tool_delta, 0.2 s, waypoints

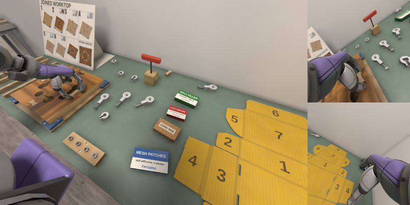R 448 95 -125, 0 100 0, 61 0 79, 96, tips 15 -12 123, 21 106 124, 4 106 125, -13 107 122. L -313 321 336, 2 100 -1, -46 0 -89, 36, tips 15 -19 125, 24 -70 125, 7 -69 126, -10 -43 56. Base. Head 28 49. Camera 379, 0 76 66, 100 0 0

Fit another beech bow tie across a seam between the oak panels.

Rt500500500i500500500m500500500r500500500 L500500499500500500506t500503500i500495500m500494500r500500502 B500500500
